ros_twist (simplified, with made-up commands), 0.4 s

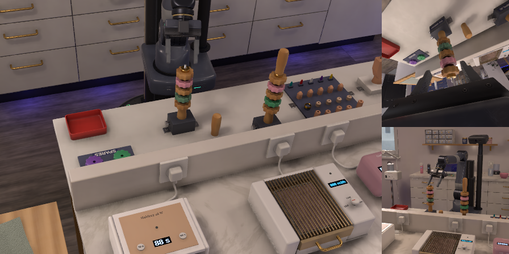R 513 -69 243, 63 -10 -77, 15 99 -1, 74. Camera 1756 -375 1138, -71 20 -68, 21 97 7

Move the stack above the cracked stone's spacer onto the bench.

twist: {linear: {x: 0.037, y: 0.001, z: -0.050}, angular: {x: 0.00, y: 0.00, z: 0.01}}
gripper: {position: 0.074}
